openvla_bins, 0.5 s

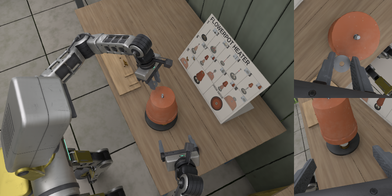R 108 165 898, -12 -47 88, 99 -16 5, 104. L 33 -59 958, 26 55 79, -54 77 -36, 29. Base. Camera 1079, -3 -44 -90

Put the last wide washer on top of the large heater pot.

128 128 128 128 128 128 240 142 143 118 129 138 147 44 128 128 128
